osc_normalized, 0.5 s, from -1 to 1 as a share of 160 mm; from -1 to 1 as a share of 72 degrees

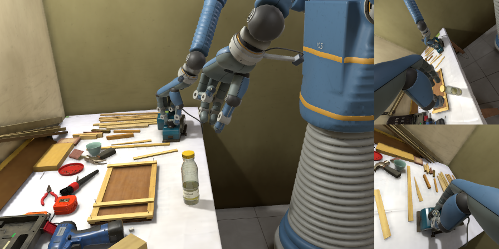R 780 -147 98, 0 0 -100, 75 -67 0, 14, tips 27 46 198, 29 102 200, 11 69 115, -19 65 101. L 683 476 297, 38 7 -92, -17 98 0, 51, tips 27 -36 198, 41 -113 200, 11 -113 200, -18 -65 107. Camera 848 1406 632, -9 -94 -34, -99 12 -7

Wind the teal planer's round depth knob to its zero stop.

[0.008, -0.002, 0.001, 0.001, 0.004, 0.400, 1.00, 0.000, 0.000, 0.000, 0.000, 0.000, 0.000, 0.001, 0.003, -0.041, 0.000, 0.006, -0.034, 0.001, -0.003, 0.001, 0.000, 0.000, 0.000, 0.34, 0.000, 0.000, 0.000, 0.000, 0.000, 0.000, 0.000, 0.000, 0.000, 0.000, 0.000, 0.000]
